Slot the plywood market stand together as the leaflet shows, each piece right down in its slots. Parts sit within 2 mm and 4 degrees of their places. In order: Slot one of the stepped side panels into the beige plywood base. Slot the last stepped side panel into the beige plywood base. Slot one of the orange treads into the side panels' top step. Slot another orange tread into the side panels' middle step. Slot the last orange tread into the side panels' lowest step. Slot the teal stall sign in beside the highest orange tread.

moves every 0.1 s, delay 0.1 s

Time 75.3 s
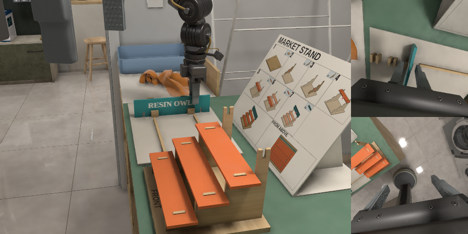C525 R482518321500600500485500401110e436436279 L515609505500600500518500402030e468503520

hold
hold
L500499500500500500470
hold
hold
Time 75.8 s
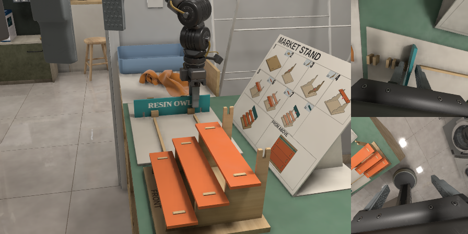C525 R482518321500600500485500401110e436436279 L515610505500600500518500402017e468503520

hold
L500500500
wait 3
L500489500
L500477500500499500500
L501467498500494500500
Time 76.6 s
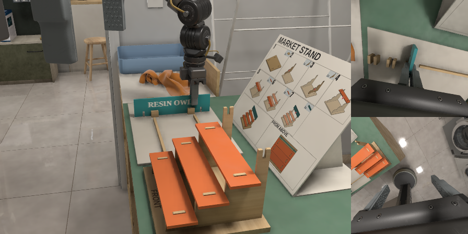C525 R482518321500600500485500401110e436436279 L515607505500600500519500402005e467501521

L500465494500487500500
L502463488500482501500
L504462482500480501500
L507461475500480501500
L508460470500479500500e508481491
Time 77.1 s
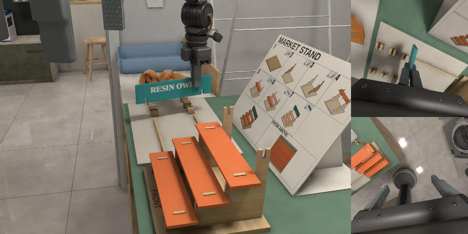C525 R482518321500600500485500401110e436436279 L517589499500600500544500410005e466493522

L508459466500479501500e512478486
L508458463500479501500e513472483
L509458459500480501500e516469477
L509461457500480500500e517469473
L510465455500479501500e517473471
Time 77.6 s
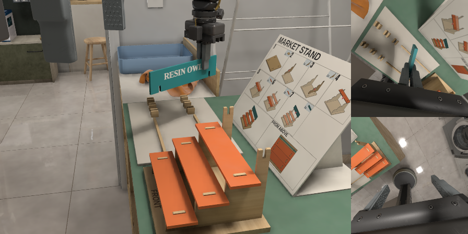C525 R482518321500600500485500401110e436436279 L521570481500600500572500430005e473481513

L510470453500479501500e517473467
L509476451500479501500e518479464
L509480448500480500500e517481462
L508486446499480500500e518486459
L509491444499479500500e518491457
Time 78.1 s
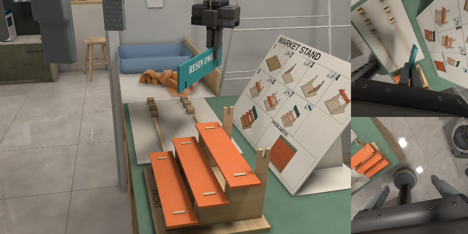C525 R482518321500600500485500401110e436436279 L525559457500600500591500458005e481471496

L508497442500479500500e518499456
L508502441500479500500e518505453
L507507443500480500500e515504452
L507509447499479500500e512502453
L506513453499479500500
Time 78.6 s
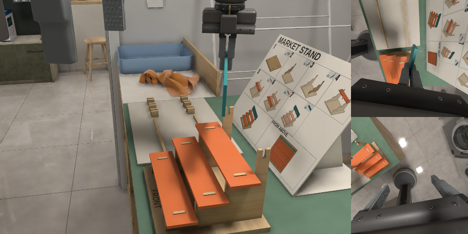C525 R482518321500600500485500401110e436436279 L529560430500600500600500492005e489471473

L506515460499480500500
L503518473500483500500
L502518485500486500500
L501513494500491500500
hold
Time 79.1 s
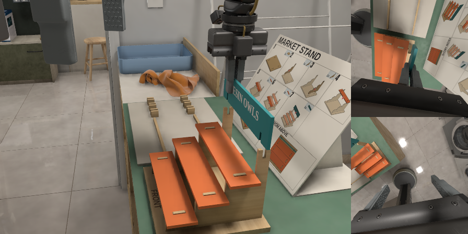C525 R482518321500600500485500401110e436436279 L531568418499600500598501519005e492478461

hold
hold
hold
hold
hold
hold
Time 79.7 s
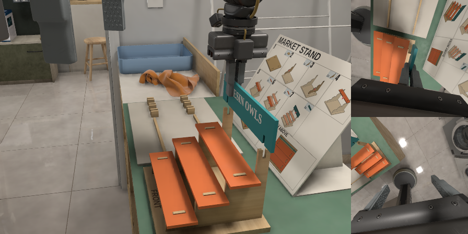C525 R482518321500600500485500401110e436436279 L531568418499600500598501519005e492478461

L500502501
L500504501
L500506500
L500507500
L500509500
L500510500
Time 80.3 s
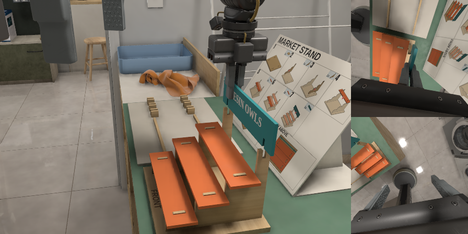C525 R482518321500600500485500401110e436436279 L531570418499600500598501519005e492480461

L500511500
L500511500
L500512500
L500512500
L500512500
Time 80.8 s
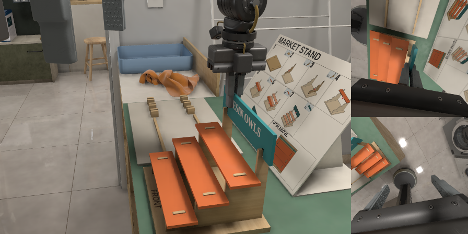C525 R482518321500600500485500401110e436436279 L531576418499600500598501519005e493484461

L500511500
L500507500
hold
hold
L499501500500500500515
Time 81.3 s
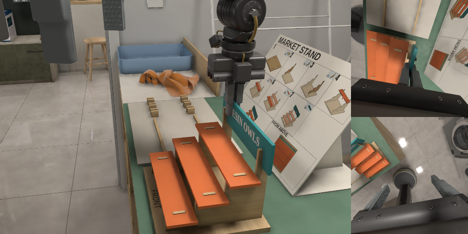C525 R482518321500600500485500401110e436436279 L531579418499600500598500519005e493486460

hold
hold
L500500500
L500498500500500500505
L500489500
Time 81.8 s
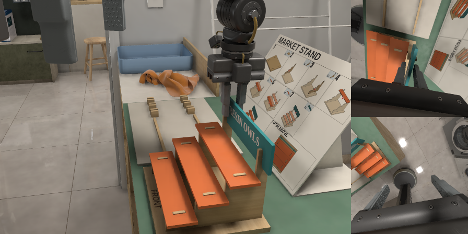C525 R482518321500600500485500401110e436436279 L531579418499600500598501519025e493486460

L500479499500500500512
L499468499
L495464499500500500521e495472505
L479470496e495476512
L463481493500500500522e495482516
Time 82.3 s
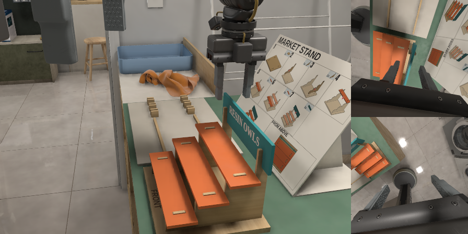C525 R482518321500600500485500401110e436436279 L528566418500600500598500519058e492477463

L454492492e495485516
L456497492500500500508e496487510
L465500494e497491507
L474500495
L486501498
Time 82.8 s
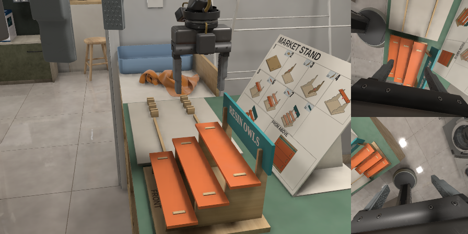C525 R482518321500600500485500401110e436436279 L510564414500600500598500519080e490472468

hold
L499500500
hold
hold
hold
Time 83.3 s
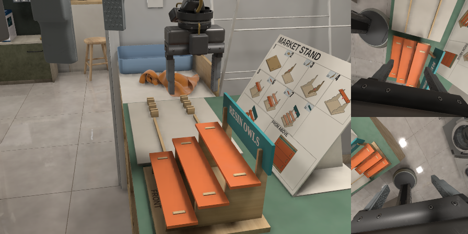C525 R482518321500600500485500401110e436436279 L509564414500600500598500519080e490472468

hold
hold
hold
hold
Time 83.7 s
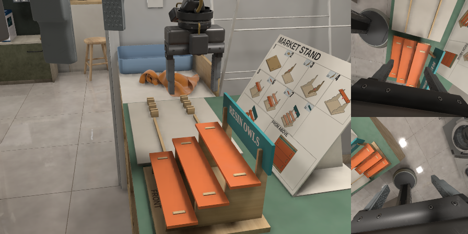C525 R482518321500600500485500401110e436436279 L509564414500600500598500519080e490472468

L500500500
done
